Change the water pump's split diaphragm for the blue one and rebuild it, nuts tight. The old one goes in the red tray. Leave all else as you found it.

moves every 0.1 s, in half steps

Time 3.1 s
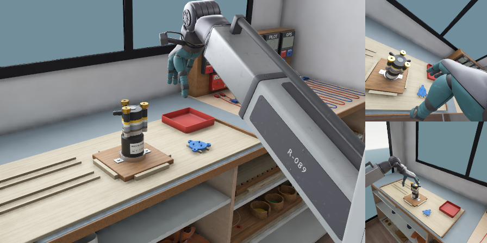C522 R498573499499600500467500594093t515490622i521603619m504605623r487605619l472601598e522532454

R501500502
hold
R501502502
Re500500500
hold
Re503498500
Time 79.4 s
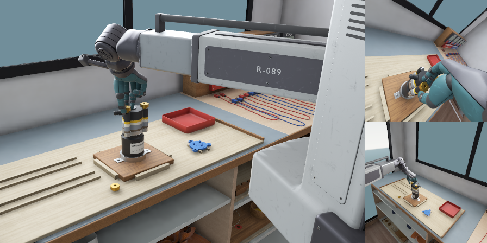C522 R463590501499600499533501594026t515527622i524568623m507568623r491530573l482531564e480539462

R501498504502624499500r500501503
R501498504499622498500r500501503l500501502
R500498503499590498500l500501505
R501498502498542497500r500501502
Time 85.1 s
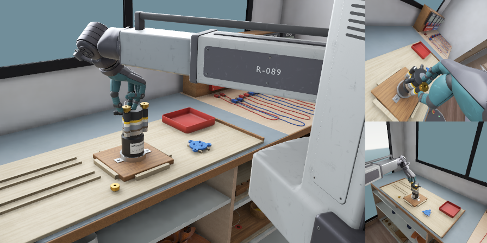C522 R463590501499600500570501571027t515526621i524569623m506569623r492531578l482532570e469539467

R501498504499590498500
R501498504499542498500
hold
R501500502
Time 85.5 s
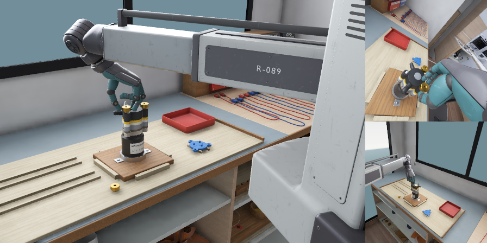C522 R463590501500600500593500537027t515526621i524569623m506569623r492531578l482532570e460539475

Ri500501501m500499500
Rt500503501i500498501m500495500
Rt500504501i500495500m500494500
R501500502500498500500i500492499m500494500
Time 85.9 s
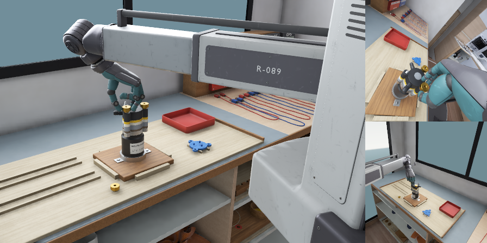C522 R463590501500600500593500537023t515528622i524567623m506565623r492531578l482532570e460539475

R501500502500496500500t500505500
R501500502500494500500t501505498m500497498
R501500502500494500500t501508497i499497499m500496498r500499496l501499497
R501500502500490500500t501508497l502499496
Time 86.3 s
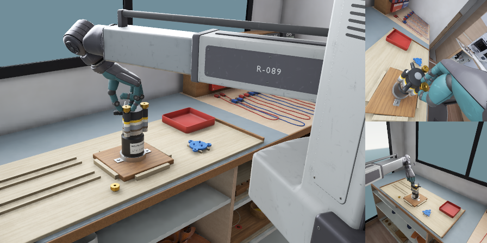C522 R463590501500600500591500541018t515530622i524562623m506564623r492531577l482532570e461539474

R501498504500486500500t500509497i499496499m500495498r500499496
R502498503498454501500t500510497m500494498r500499496l502500496
R501500502498412501500r500499496l501499496
R503500500500388500500r500499496l501499496
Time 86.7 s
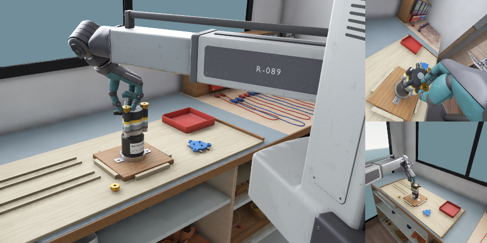C522 R463590501500600499572501569016t516531622i523561622m507564623r492530573l483531564e467539468

R503500500500380500500t499511496i500497499m499493497r500499496l501499496
R503500500500378500500t498513495i499496499m499493497r500499496l501500497
R504500499500378500500i499495499r500499496l501500497
R506500501498378501500r500499496
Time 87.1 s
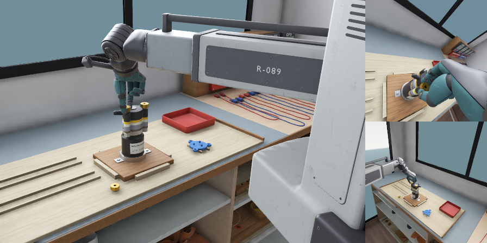C522 R462590500501600499493501600015t517532621i523561622m506563623r492529569l484530560e489539461

R506502501498378501500t497512496m500492497r500500496l500500498
R507502503500380503500r500500496l500501499
R507502503498384504500
R507502503497384502500
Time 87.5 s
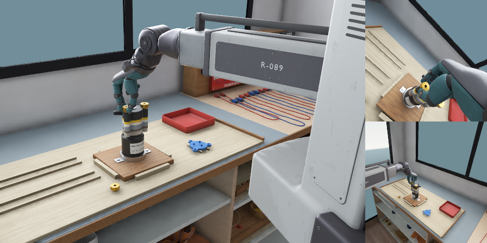C522 R463590500501600500419501559015t517532621i523562623m506564623r492528565l483531557e506539471

R506502505497380502500t496511497r500500497
R506502505497376502500
R506500505496378501500
R505500506497378500500t495510496
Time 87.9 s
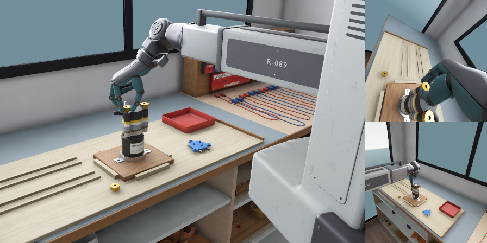C522 R463590500500600501403501476015t516533621i523562623m506565623r492528564l483531557e506539492

R503502508497378500500
R503500508497378500500
R502500506496378498500
R500500507496410498500
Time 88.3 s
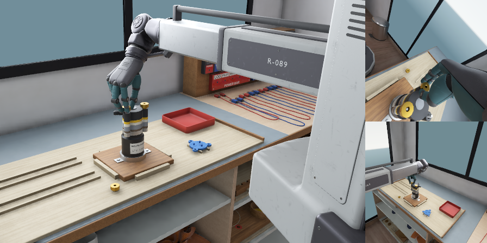C522 R464590500499600502457501410015t515532621i523561622m506565623r492528564l483531557e490539509

R499500506496456498500
R501500504
hold
hold
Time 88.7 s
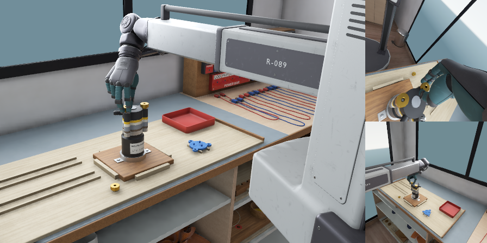C522 R464590500500600500476500403016t514532621i523561622m506565623r492528564l483531557e484539511

R501500504499504498500t499505499i500498500m500496499r500500499l501500500
R501500504500508500500t500499500i500501500m500501500r500500501l501500500
R500500503500538500500r499500500l500500501
R501502502500582500500t500499500r500500499l500500501
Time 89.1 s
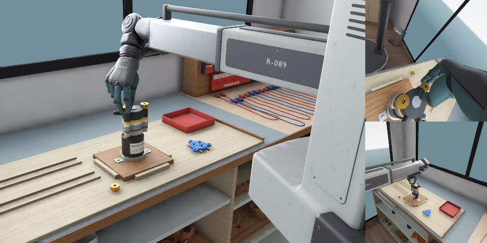C522 R463590500500600500464500407019t515531622i524562623m506567623r492528565l483531557e487539510

R503502500500612500500t500499500i500501500m500500499r500500499
R503500500501622502500t500499500i500501500m500501500
R500500500501622502500t500497500i499503500m500503500
R498500501501622502500i499502499
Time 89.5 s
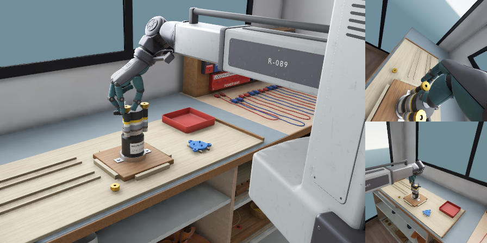C522 R463590500501600499406501465022t514529622i524565623m506568623r493528565l483531557e504539496

R500500503503622500500m500501500
R501498502503622500500
R500498500504620502500
R498496501504618502500
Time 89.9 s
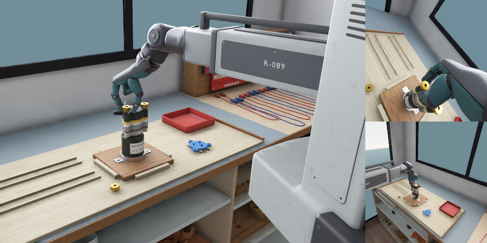C522 R463590500501600499413501550025t514527622i523566622m506569623r493528565l483531557e508539474

R500496503503618500500
R498498504503620500500
R498498504504622499500i500500501r500500502l500500502
R499498506503622498500i501501501r499500503l500500506
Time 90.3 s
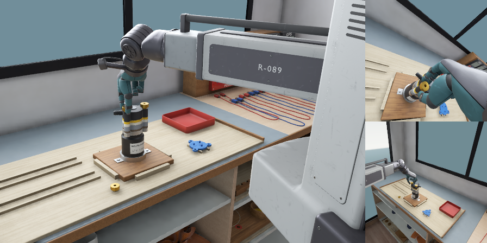C522 R463590500499600498480501598025t514527622i523566622m506569623r493528565l483531557e494539462

R499496506503624498500i501502500r499502506l500500505
R499498506502624499500t501499500r499502506l500501509
R500498503500624497500i500501500r500501504
R502498503500622497500r500501503l500501505
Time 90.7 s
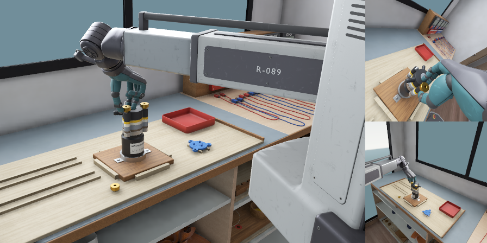C522 R463590501498600500564501577027t515527622i524568623m506569623r492530573l482531565e471539466

R501498504499596496500r500501503
R501498504498550497500r499501503l500501502
R501498502r499501503l500501502
Ri500501500l500501502
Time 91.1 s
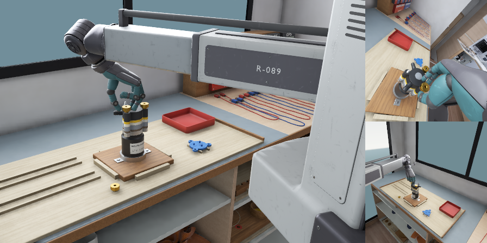C522 R463590501499600500591501542027t515526622i524568623m506569623r491531577l482532568e461539474

Rr500500501
Rt500503500i500496500m500496500l500500502
Rt500504500i500495500m500495500
R501500502500498500500i500495500m500495500
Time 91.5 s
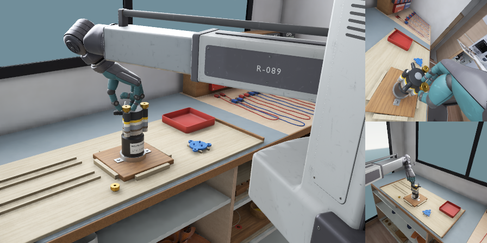C522 R463590501500600500591500542021t515529622i524565623m506565623r491531578l482532570e461539474

R501500502500496500500t500503501i500496500m500496500
R501500502500496500500t500501501m500499500
R501500502500494500500t500504499i499498500m500497499r500500499
R501500502500490500500t501510496i499496499m500494497r500499496l501499497
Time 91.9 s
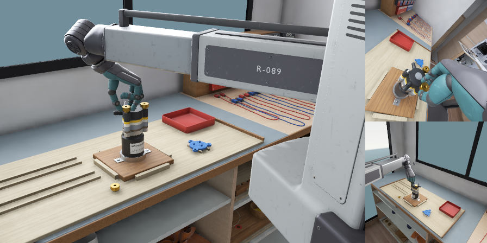C522 R463590501500600500589500546018t515530622i523562623m506564623r491531578l482532570e461539473

R501500502500488500500t501514494i499493498m500492496l502499496
R501500502500464500500t501513495m500492497r500499496
R501500502500428500500t500509497i499495499m500494498r500499496l502500496
R503500500500400500500r500499496l501500496
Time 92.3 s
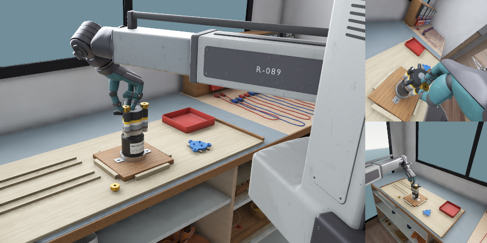C522 R463590501500600500566500575016t516531621i523561623m506563623r491530574l483531565e467539468

R503500500500390500500t500511497i499495499m500493498r500499496
R503500500498390501500t499512496i499494499r500499496l501499496
R503500500498388501500t499514495i499493498m500492497r500499496l501500496
R503502500498388501500r500499496
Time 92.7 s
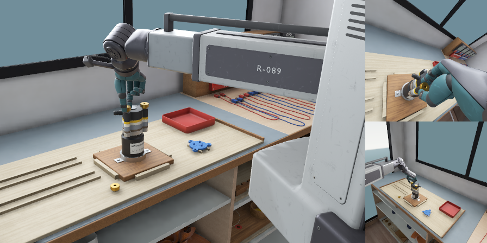C522 R463590500501600499491501600016t516531621i523561623m507563623r492529569l484531559e487539461

R506502501498390501500r500499496l500500498
R506502501498390501500m499492497r500500496l500500498
R506502501500390503500
R507502503500388503500
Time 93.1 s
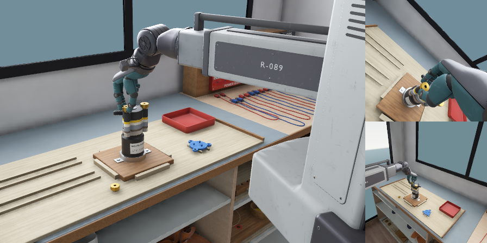C522 R463590500501600500422500563016t516532621i523562623m506563623r492529566l483531557e504539468

R507504503498388501500r500500497
R505502504496388501500
R505502504496388501500t498512496m500491497
R505502504496390501500
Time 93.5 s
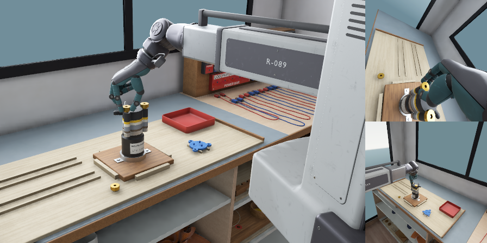C522 R463589500500600501401500487016t516532621i523562623m506564623r492528565l483531556e508539487

R504500505497390500500
R504498505497388500500
R504496505496388498500
R503494508494412499500
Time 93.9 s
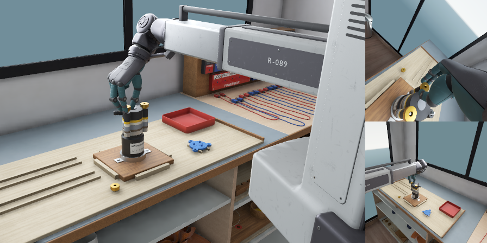C522 R463589500500600501439501421016t515532621i523562622m506564623r492528565l483531556e496538504

R502496506496456498500
hold
R502496503
hold
hold
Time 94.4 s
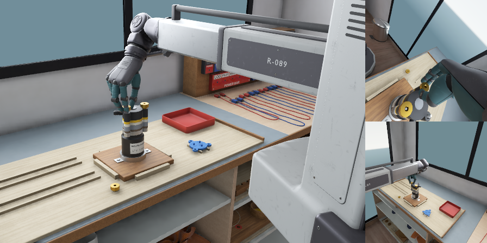C522 R463589500500600500448500415016t515532621i523562623m506564623r492528565l483531556e492538508

R502492503500530500500
R501488502500560500500
R501484502498574501500
R501482502498570501500m499489495
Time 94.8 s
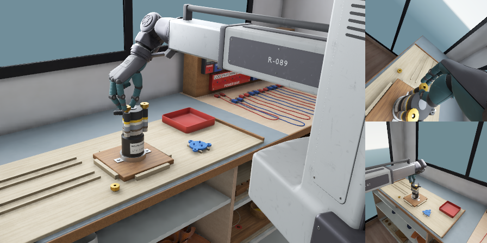C522 R463587500500600500419500442015t514533621i523561622m506565624r492528565l483531556e499537503

R501476502500546500500
R500474497500520500500t502506498i500497499m500493497
R495470484501512502500m500498500r500501499l501500502
R488470467500518500500t500491504i501508502m501506503r499503513l499502515
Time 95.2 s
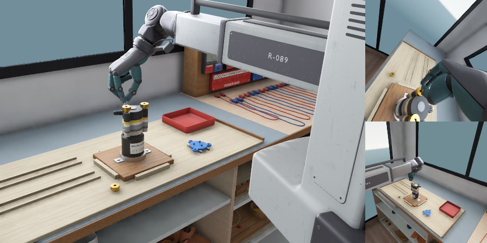C522 R463582498500600500409500458000t516542618i523556621m506556620r492529565l483531557e503533496

R480478445500530500500t500492504i501508502
R474486430500540500500t499493503i501504501r499502509l499502511
R473502418501550502500m500502501r500501503l500501503
R471520415501558502500i500499500l500500501
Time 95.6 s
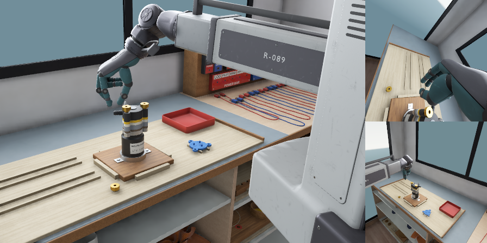C522 R457580482500600500401500488011t515535621i524561622m506561623r491531578l482532569e503531477

R473534426501560502500l500500501
R484524457500538500500
hold
hold
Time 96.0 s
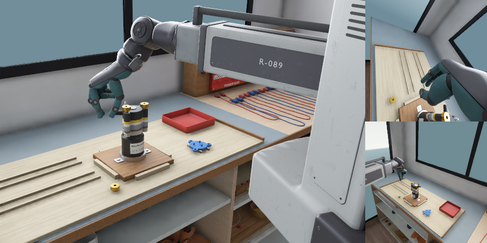C522 R454584474500600500401500511012t515534622i524561623m506561623r491532578l482532570e502534461

R502496506500500500500t500498500i500502500m500502500
R504492509t500494500i500505500m500505500
R507492520t500491500i500509500m500508500
R511494529500504500500m500507500
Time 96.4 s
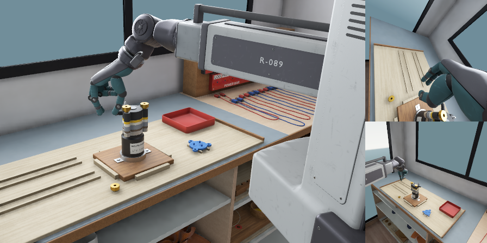C522 R455583477501600500401500511024t515528622i524568623m506567623r491532578l482532570e503533463

R512494533500526500500
R511496532500550500500
R510498527500568500500
R510498527501582502500
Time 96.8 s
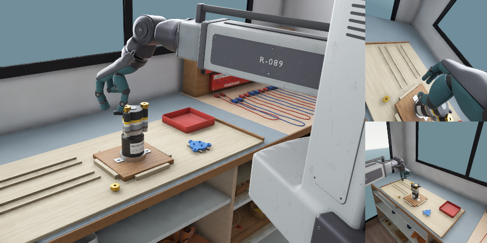C522 R457583483501600499412501548030t514525621i524570623m506570623r491532578l482532570e504533461

R508498529501588502500
R507498527503590500500
R508498524503592500500
R508496524503592500500
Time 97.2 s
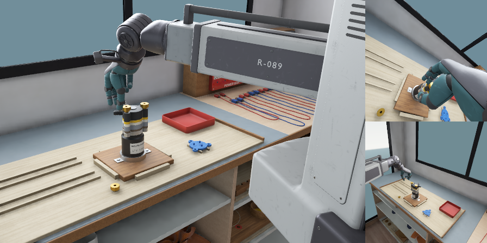C522 R459582487500600499459501591030t514525621i524570623m506570623r491532578l482532570e497533453

R508498524503592500500
R508498524502592499500
R508498524502592499500
R508498524502592499500
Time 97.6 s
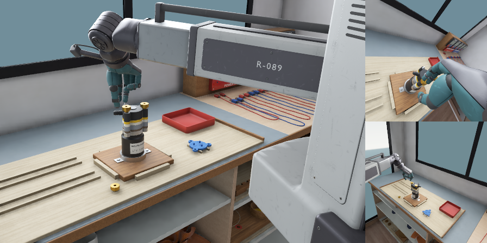C522 R460582492499600500524501597030t514525621i524570623m506570623r491532578l482532570e482533454

R508500524502590499500
R507500527499590498500
R507500527499586498500
R509498526499578498500
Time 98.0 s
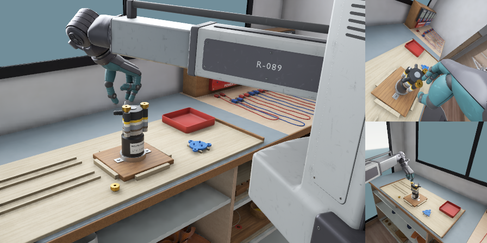C522 R461582497499600500576501565030t514525621i524570623m506570623r491532578l482532570e467532464

R509500523499562498500
R507500520499546498500
R505500514499528498500
R503500510500516500500
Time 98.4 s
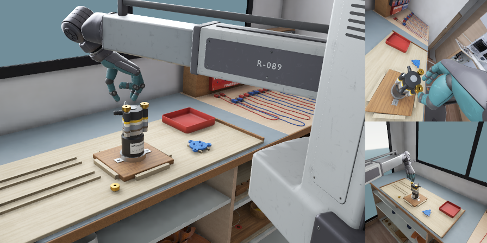C522 R462582500500600500592500540030t514525621i524570623m506570623r491532578l482532570e460532474

R502500506500508500500
hold
hold
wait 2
R502508503i500499500m500499500
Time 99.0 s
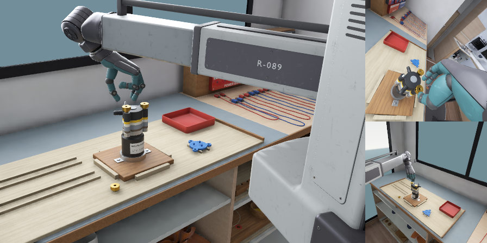C522 R462583501500600500593500537030t514525621i524570623m506570623r491532578l482532570e460532475

R502518503t501504499i500501500m500498499r500500499
R501522502t501500500m500499500
R501520502t501500500i500502500
R501520502t501505499i500498500m500497499r500499498l501500499
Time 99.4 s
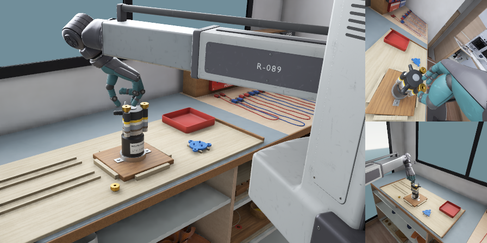C522 R463587501500600500593500537029t515526621i524571623m506569623r491532578l482532570e460536475

R501518502t501511497i499495499m500494498r500499496l501499496
R501514502t501513496i499493499m500493498l502499496
R501508502t499495502i500500501m500503501r500500501l500501502
Rt499492502m500504501l500501502
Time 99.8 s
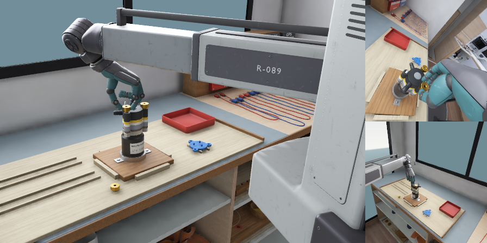C522 R462589501500600500593500537022t516530621i523567623m506567622r491531577l482532568e460538475

R502504503t499491503m500505502
Rt500496501m500502501l500500502
Rt500500501
Rt500502499m500499499
hold
Rt500504500i500495500m500497500
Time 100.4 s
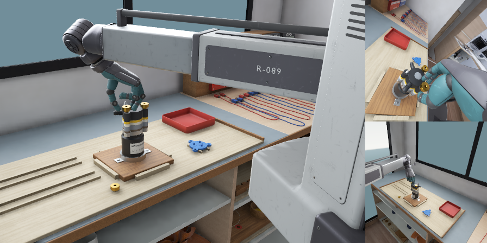C522 R463590501500600500593500537029t515526622i524569623m506570623r491531578l482532570e460539475

Rt500505500i500492499m500495500
R502500503500498500500
Rt500505500m500495500
R501498502500496500500t500501500i500501500m500499500
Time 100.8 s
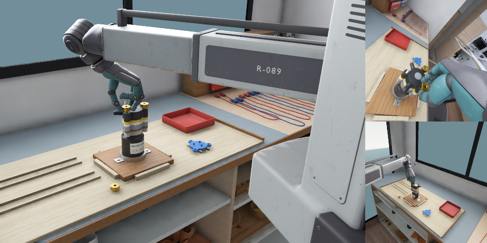C522 R463590501500600500592500538019t515530622i524562623m506565623r491531578l482532570e460539475

R501498502500496500500t501506498i500498500m500497499r500500498
R501500502500494500500t501512496i499495499m500494497r500499496l501500497
R501500502500490500500t501512496i499494499l502499496
R501500502500478500500t501509497i499496499r500499496
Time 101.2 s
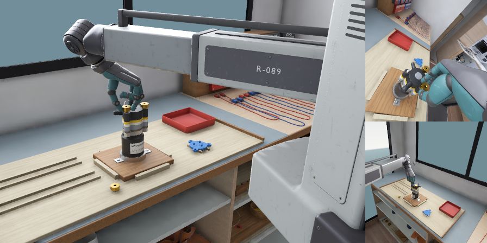C522 R463590501500600500590500544017t515531622i524562623m507565623r492530575l483531567e461539474

R501500502500440500500t500510497i499495499m499494498r500499496l502499496
R501500502500402500500m499493498r500499496l501499496
R503500500500384500500t499510497r500499496l501499496
R503500500500378500500t499512496i499495499m500493498r500499496l501500496
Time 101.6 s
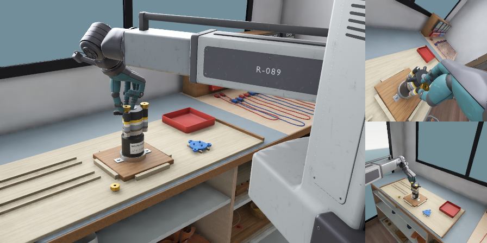C522 R462590501500600500540500592015t517532622i523561622m506564623r492529571l484530562e474539464

R503500500500378500500t499514495r500499496
R506500501500378500500i499495499r500499496l500500498
R506502501498378501500t498514495m500493497r500499496l500500498
R506502501498378501500r500500496
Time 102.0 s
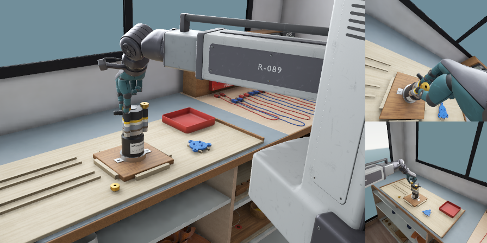C522 R462590500501600499454501589015t517532621i523560622m506564623r492528567l483530558e496539463

R507502503498380501500
R505502504498384501500r500500497l500501499
R506502505497382502500
R506502505497378502500
